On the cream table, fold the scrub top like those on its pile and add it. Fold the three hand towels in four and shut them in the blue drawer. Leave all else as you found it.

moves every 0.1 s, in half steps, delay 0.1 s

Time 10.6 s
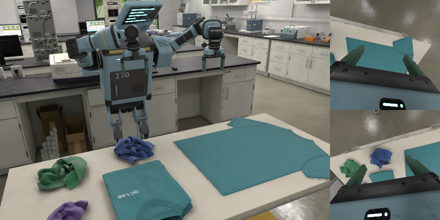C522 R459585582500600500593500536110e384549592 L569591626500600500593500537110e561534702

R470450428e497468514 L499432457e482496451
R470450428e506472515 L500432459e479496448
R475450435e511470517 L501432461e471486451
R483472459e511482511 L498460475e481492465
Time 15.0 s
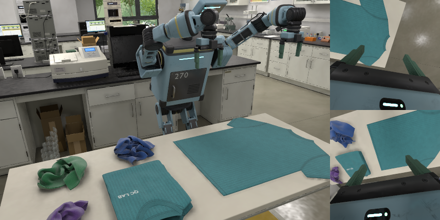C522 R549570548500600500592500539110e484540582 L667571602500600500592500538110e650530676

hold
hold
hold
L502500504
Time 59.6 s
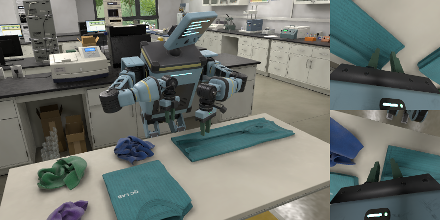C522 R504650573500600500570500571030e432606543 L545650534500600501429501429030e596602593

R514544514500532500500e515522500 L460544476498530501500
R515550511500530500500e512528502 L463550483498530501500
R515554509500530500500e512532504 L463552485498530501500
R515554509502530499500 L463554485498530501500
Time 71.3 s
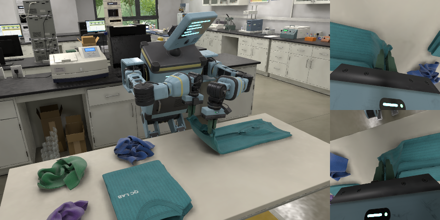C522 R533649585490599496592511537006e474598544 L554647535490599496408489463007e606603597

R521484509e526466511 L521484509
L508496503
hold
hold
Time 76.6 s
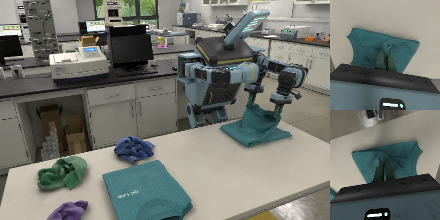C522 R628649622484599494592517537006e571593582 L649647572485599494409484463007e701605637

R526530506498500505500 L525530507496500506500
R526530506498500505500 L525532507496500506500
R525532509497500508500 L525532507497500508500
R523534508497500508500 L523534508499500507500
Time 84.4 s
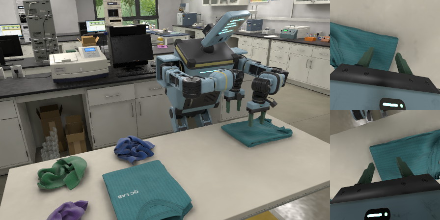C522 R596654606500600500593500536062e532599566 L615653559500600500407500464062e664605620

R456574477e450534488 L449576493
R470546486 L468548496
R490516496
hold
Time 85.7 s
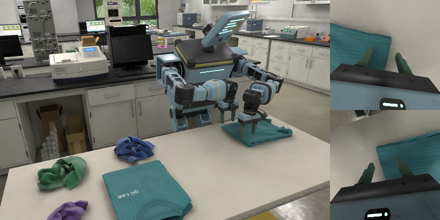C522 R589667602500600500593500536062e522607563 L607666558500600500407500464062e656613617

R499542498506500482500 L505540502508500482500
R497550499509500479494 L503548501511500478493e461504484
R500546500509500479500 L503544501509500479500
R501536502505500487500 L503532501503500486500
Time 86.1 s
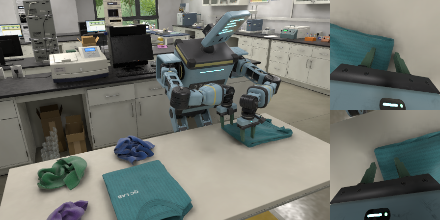C522 R589674602510599504593489536052e515613563 L608672558510599505407511464052e651614615

R500522500 L503522501500500496500
R502514499 L503516501
R502514499 L500514500
R500510500 L500508500
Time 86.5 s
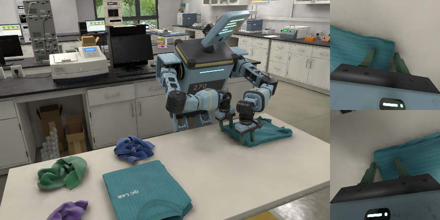C522 R589680602516599506592483536052e511618564 L608678558516598506408517464052e648615614

L500508500
hold
hold
R500508500500500500492 L500508500502500499492
hold
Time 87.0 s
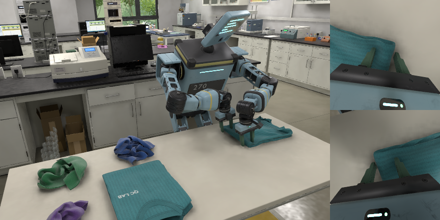C522 R589680602516599506592483536052e511618564 L608678558516599506408517464052e648616614

L500506500500500500492
R502506499501500497492
L502506499500500500492
R500504500500500500492
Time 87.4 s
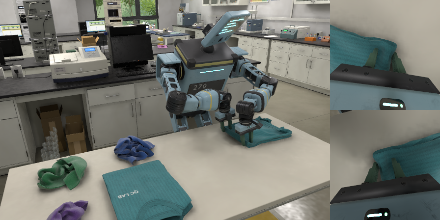C522 R589680602516599506592483536037e511618564 L608678558516599506408517464039e647616614

L500506500502500499492
R499506498500500500492
L501508502501500502492
R500506500501500502492
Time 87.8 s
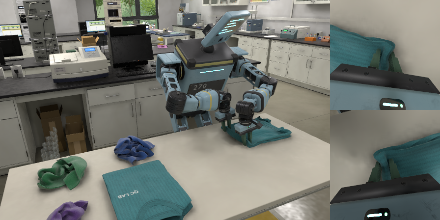C522 R589680602517598506592482536023e511618564 L608678558517598506408518464025e647615614

R500506500 L500508500501500502492
R500506500501500502493
L500508500500500500495
R500508500500500500495
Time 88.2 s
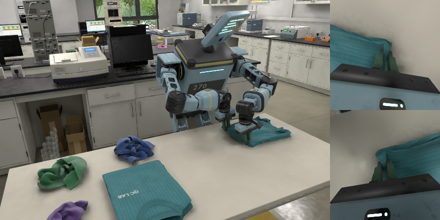C522 R589680602516598506592483536012e511618564 L608678558517598507408518464013e647615614

L502510499501500502496
R497510499501500502497
hold
hold
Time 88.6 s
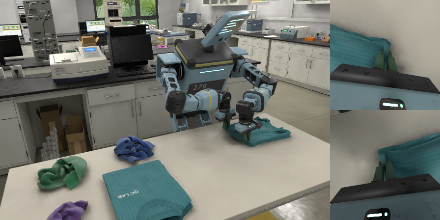C522 R589679602517598506591482536007e511618564 L608678558517598507408518464009e647615614

L502510499498500501497
R496512500499500503497
L502510499501498502497
L501510497501498502497
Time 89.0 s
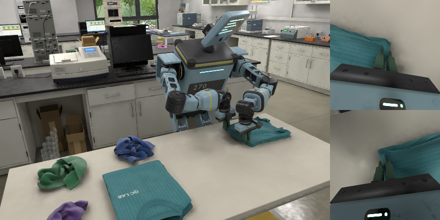C522 R589679602517598506591482536007e511618564 L608678559517598506408518464009e647615614

L501510497500500500497
hold
hold
L502510499501500502497
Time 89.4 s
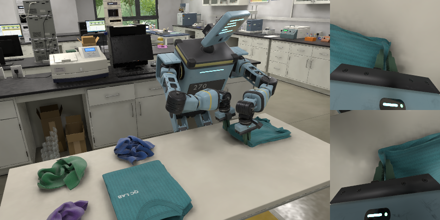C522 R589679602517598506591482536007e511618564 L608678558517598507409518464009e647615614

hold
L502510499498500501497
L501510497498500501497
L501510497500500500497
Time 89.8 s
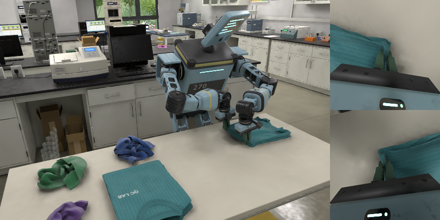C522 R589679602517598506591482536007e511618564 L608678559517598506408518464009e647615614

hold
hold
R497502499502498504500 L502502499499498503500
R500490500 L502490499
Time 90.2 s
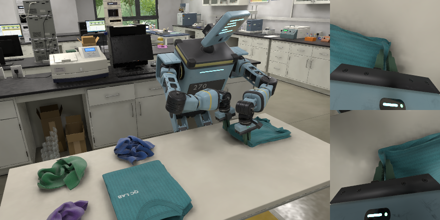C522 R589679602517598506591482536007e511618564 L608678558517598507408518464009e647615614

R503480501501496502500 L504480498500496500497
R503472503e509476496 L502474499500496500497
R508460503498498501500 L505462502
R512450504 L510450502499500503500
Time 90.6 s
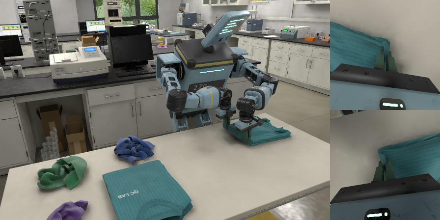C522 R590674603516599506591483538007e512615563 L608673558516598507409518462008e648614614

R513444505499500503500 L513444501
R512444504500500504500 L514444503499500503500
R514442503 L514442503499500503500e521466504
R515444505499500503500 L514442503499500503500
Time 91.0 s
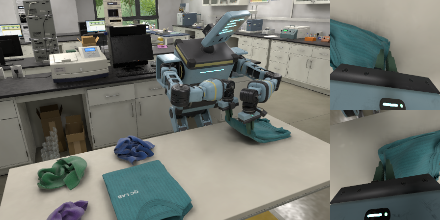C522 R593662603514599506591485539007e517608563 L611661559514599506409515462008e652609615

R513440501500500504500 L514440498500498504500
R511434495498498505500 L516436496498496505500
R509432490498496505500 L517432493498496505500
R509434490498494505500e514452503 L516432491498496505500e508456503
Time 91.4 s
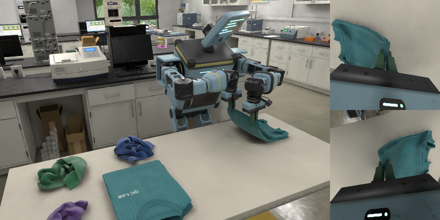C522 R595648603511599504591488539007e521600563 L614647559511599504409511460008e656602616

R509434490498494505500 L516434491498496505500e508444503
R509432490498496505500 L518432490497494503500e506448504
R509432490498496505500 L518434492497494503500e503460503
R509430490497496503500 L517432493498496505500e506458508
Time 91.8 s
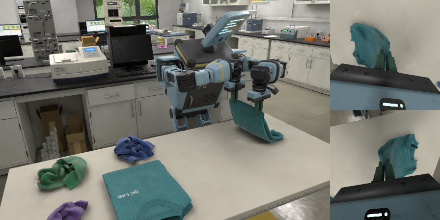C522 R597634600507600503590493543007e525590564 L618632557507600503410508457008e658591617

R505436485495492504500 L515436489497492503500e502452510
R496442476493486503500 L515440485494486502500e499456509
R491442469493482503500 L515442483492482501500e495462504
R491442467492482501500e487458505 L515442483492482501500e498480505
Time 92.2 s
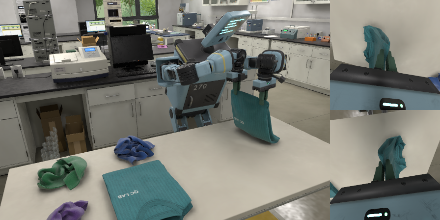C522 R598620596504600499587497550007e526582565 L621618555504600500413504450008e659582618

R491444469492482501500e482444510 L515444485492482501500e493470503
R490444470493482503500e479442511 L515446485494482500500
R492442471494484500500e478438515 L515440483492482501500
R491444469492484501500e485450515 L515444483492482501500
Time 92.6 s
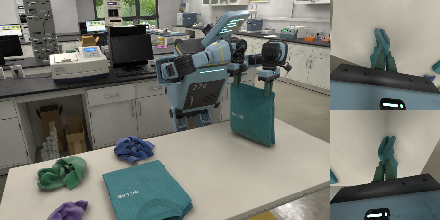C522 R596607589503600495579501561007e523571567 L625606551504600495421500439008e657575619

R491452467492480501500e483462511 L514454488492482501500
R489466468492478501500e479464511 L513466495491480499500
R489474468489478500500e477474507 L512474497491476499500
R489476468489478500500e479488502 L512476497491476499500
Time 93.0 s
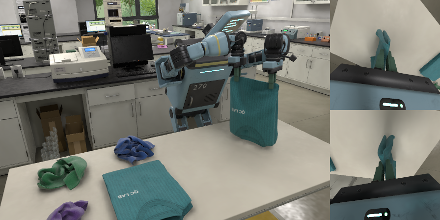C522 R593598582504599489570505572007e518561570 L627597549504599489430495429008e656570620

R489474468489476500500 L512474497489476500500
R488474466492476501500 L512476497492478501500
R489474468492478501500 L510474498492478501500
R489476468489478500500 L510476498491476499500
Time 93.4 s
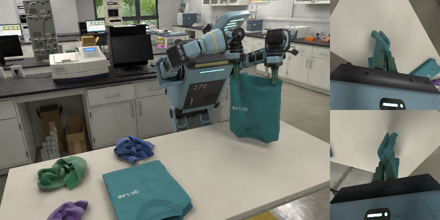C522 R591593575506599484556510582006e515559570 L630591549506598484444490418008e657567622

R489474468489478500500 L510474498489476500500
R489474468489476500500 L512474497489476500500
R492474464490476502500 L511476500490476502500
R493476462488476503500 L507478501491476504500
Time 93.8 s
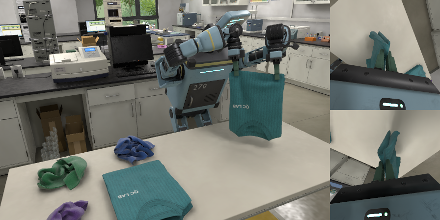C522 R589587568509597478541517590006e511559570 L632586548509597477459483410008e658565623

R497476460488476503500 L505478502489476505500
R497478462489474505500 L505476502488474503500
R497478462487474505500 L506476504488474503500
R497476460486474504500 L506478504489474505500
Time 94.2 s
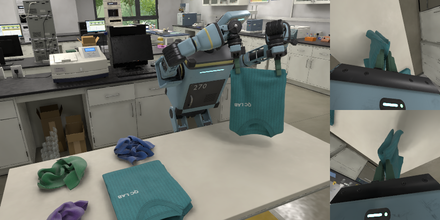C522 R588582559510595472523525594006e510558570 L633581549511595471477474406008e660563625

R497476460486474504500e491490504 L506478504489474505500e507484512
R497478460487474505500 L505476502488474503500
R499478461487476505500 L503476503487476505500
R504478464487476505500 L502480504487476505500
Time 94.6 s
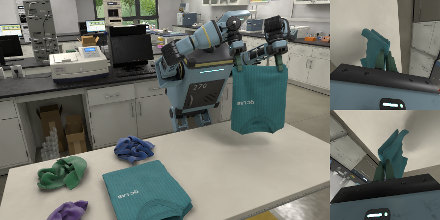C522 R587577550513593465504534594006e508557571 L634575550514593465496465406008e661560628

R509478464484476504500 L502480504485476506500
R508480462483478505500 L500480504485478506500
R508480462483478507500 L500480504485478506497
R509480464483478507500 L500480504485478506500
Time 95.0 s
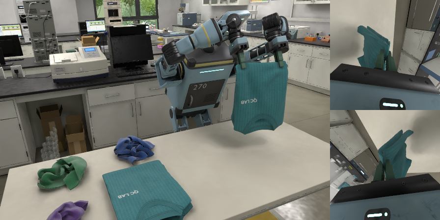C522 R588573542516589458487544589006e509556571 L634571550516589458513456411008e663558630

R509480464483478507500 L502480504485476506500
R508480462485478506500 L499480503485476506500
R504484472489484505500 L499486503489484505500
hold
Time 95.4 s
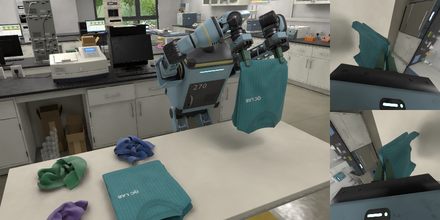C522 R590568534519586452470552580006e511556572 L634567551519585451530448420007e664557632

L502498499
hold
R500500500
hold
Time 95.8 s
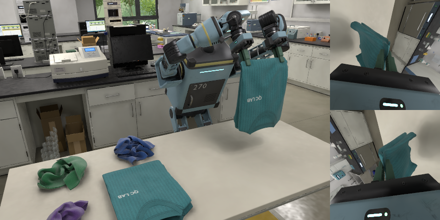C522 R590568534519585451469553579006e511555572 L635567551520585451531447421007e665557632

hold
R500500500498498501500
hold
hold
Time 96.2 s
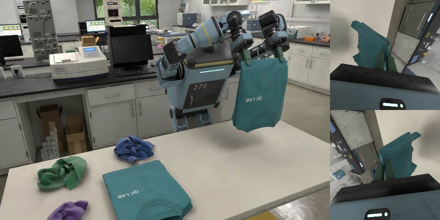C522 R590568534519585450469553579006e511555572 L635567551520585451531447421007e664557632

hold
hold
hold
hold
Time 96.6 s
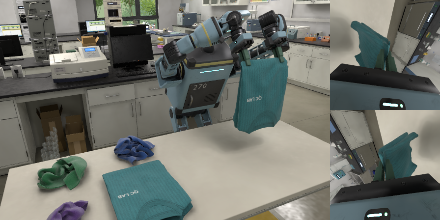C522 R590568534519585450469553579006e511556572 L635567551520585451531447421007e664557632

hold
hold
hold
hold
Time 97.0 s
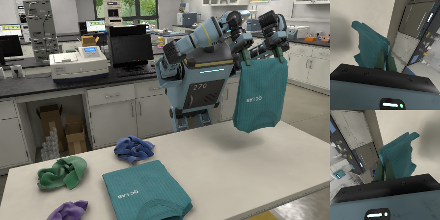C522 R590568534519585450469553579006e511556572 L635567551520585451531447421007e664557632

hold
hold
hold
hold
hold
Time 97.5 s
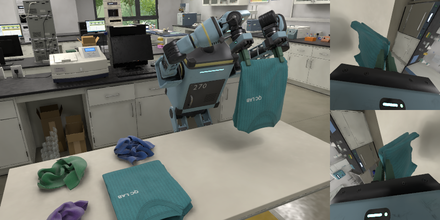C522 R590568534519585450469553579006e511556572 L635567551520585451531447421007e664557632

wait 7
B500498500
B500496500
B501494500
B501491500
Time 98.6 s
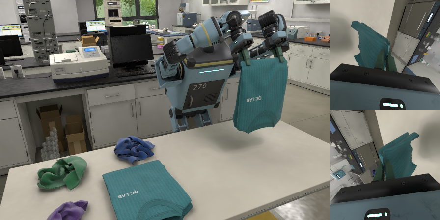C522 R590568533519585450469553579006e510556572 L634567551520585451531447421007e664557632

B501489500
B501487500
L498498501498498501500 B501485500
B501483500
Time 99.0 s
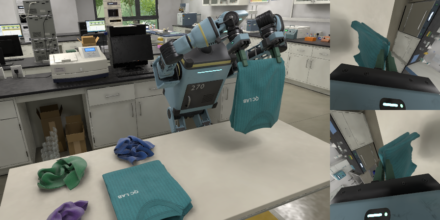C522 R585568531519585450469553579006e506556569 L630567549520585451531447421007e660557630

B502481500
B502479500
B502477500
B502475501
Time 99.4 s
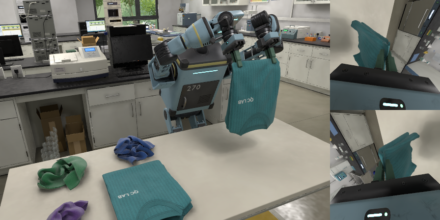C522 R578568528519585450469553579006e499555566 L623567545520585451531447421007e653557626

L498500501500500500500 B502473501
L500500500 B502471500
B502470500
B503469500
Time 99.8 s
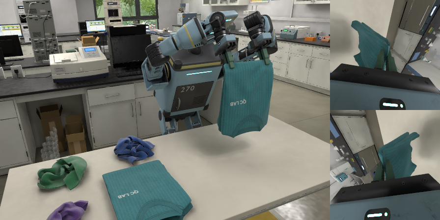C522 R568568523519585450468553579006e488556561 L612567540519585451531447421007e642557621

B503467500
B503466500
B503465500
B503464500
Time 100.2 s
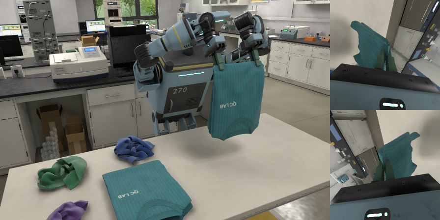C522 R555568516519585450468553579006e476556554 L600567534519585451531447421007e630557615

B503463501
B503462501
B503461500
B503460500
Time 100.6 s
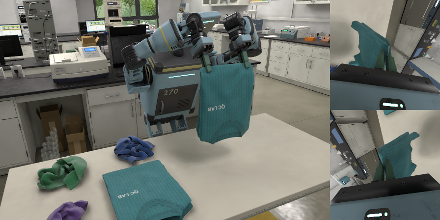C522 R541568509519585451468553579006e461556547 L585567527520585451531447421007e615557608

B503460500
B503460500
B503460500
B503460501
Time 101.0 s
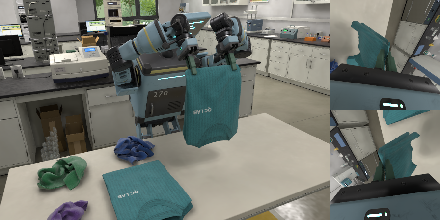C522 R525568501519585451468553579006e446556539 L569567519520585451531447421007e599557600

B503460501
B503459500
B504460500
B504460500
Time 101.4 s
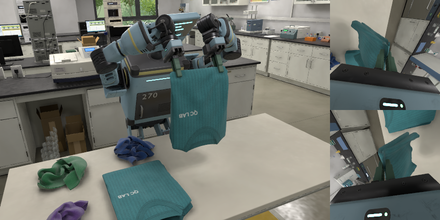C522 R512568495519585451468553579006e430556531 L556567512520585451531447421007e584557593

B503461500
B503461500
B503462501
B503464501
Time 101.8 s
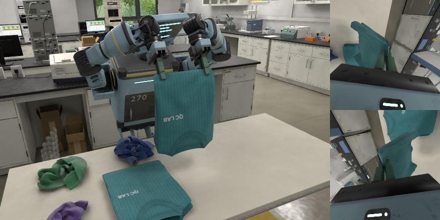C522 R494568486519585451468553579006e414556524 L539567504520585451531447421007e568557585

B503465500
B503466500
B502467500
B502468500
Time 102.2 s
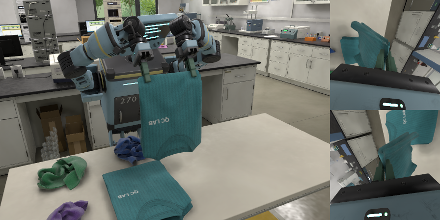C522 R480568479520585451468553578006e401556517 L525567497520585451531447421007e554557578

B503469500
B503471500
B502473500
B502475501
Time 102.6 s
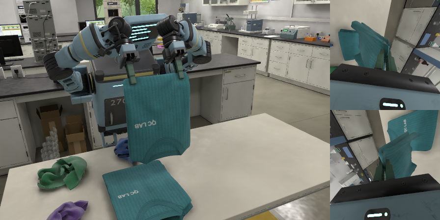C522 R468568473520585451468553578006e389555511 L512567491520585451531447421007e542557572

B502476501
B502478500
B501480500
B501482500
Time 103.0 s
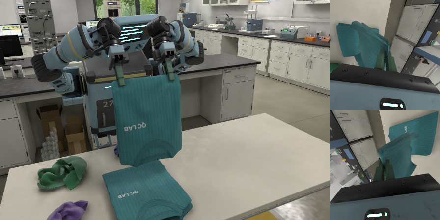C522 R459568468520585451468553578006e379556506 L503567486520585451532447421007e533557567

B501484500
B501487500
B501489500
R503500501500500500500 B501491500
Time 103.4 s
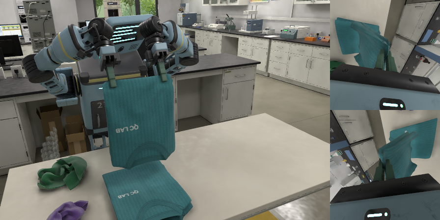C522 R453568465520585451468553578006e373556503 L497567483520585451532447421007e527557564

B501493500
B500495500
hold
hold
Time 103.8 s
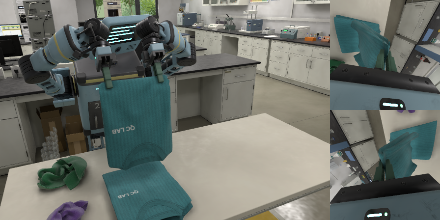C522 R450568464520585451468553579006e370556501 L494567481520585451532447421007e524557563

hold
hold
hold
hold
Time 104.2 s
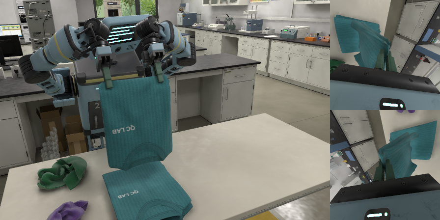C522 R450568464520585451468553579006e370556501 L494567482520585451532447421007e524557563

hold
hold
hold
hold
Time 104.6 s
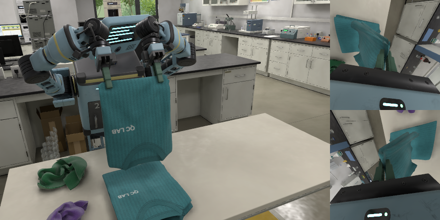C522 R450568464520585451468553579006e370556501 L494567482520585451532447421007e524557563

hold
hold
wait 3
R510502468490500498500 L510502468490500498500
R521502435482500492500 L521502435482500492500
